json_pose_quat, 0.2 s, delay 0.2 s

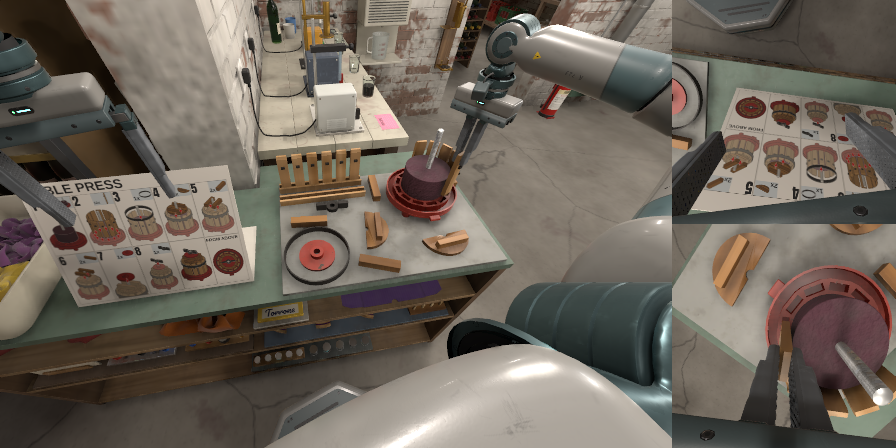R 485 -578 212, -1 0 -100, 97 24 -1, 11. L 520 143 334, 0 0 -100, 0 100 0, 128. Base. Camera 125 -36 609, 58 -28 -76, -44 -90 0
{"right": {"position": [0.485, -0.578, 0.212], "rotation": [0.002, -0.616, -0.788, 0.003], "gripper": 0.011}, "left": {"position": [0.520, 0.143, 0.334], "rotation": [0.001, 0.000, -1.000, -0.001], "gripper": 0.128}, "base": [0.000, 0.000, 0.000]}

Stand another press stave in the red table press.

{"right": {"position": [0.484, -0.579, 0.195], "rotation": [0.001, -0.617, -0.787, 0.000], "gripper": 0.000}}
